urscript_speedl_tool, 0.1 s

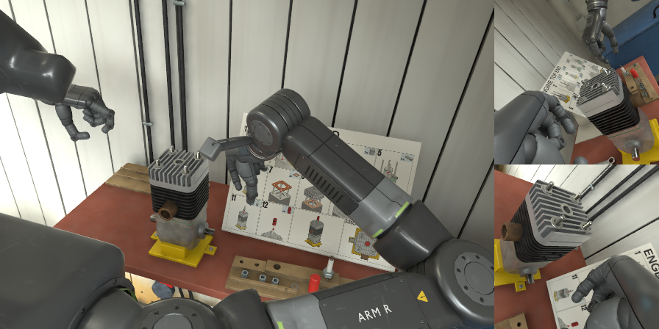R 15 411 578, 10 99 5, -46 0 89, 20, tips 15 21 124, 15 69 125, 7 43 74, -10 40 66, -21 39 59. L -296 371 696, 38 93 0, -93 38 -2, 17, tips 17 -24 106, 17 -69 108, 6 -43 74, -10 -41 66, -22 -39 60. Base. Camera 633, 3 52 85, 100 -5 0

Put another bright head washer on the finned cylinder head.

speedl(in_tool([-0.105, -0.133, 0.167, 0.01, 0.13, -0.10]), a=5) # right
rq_move(212) # right
set_thumb([0.000, 0.006, 0.011]) # right
set_index([-0.010, 0.072, 0.020]) # right
set_middle([-0.010, 0.000, 0.030]) # right
set_ring([0.010, 0.000, 0.020]) # right
set_little([0.000, 0.000, 0.030]) # right
speedl(in_tool([0.001, -0.003, 0.001, 0.00, 0.00, 0.00]), a=5) # left
rq_move(208) # left
set_thumb([0.000, 0.000, 0.000]) # left
set_index([0.000, 0.000, 0.000]) # left
set_middle([0.000, 0.000, 0.000]) # left
set_ring([0.000, 0.000, 0.000]) # left
set_little([0.000, 0.000, 0.000]) # left
set_base([0.000, 0.000, 0.00])
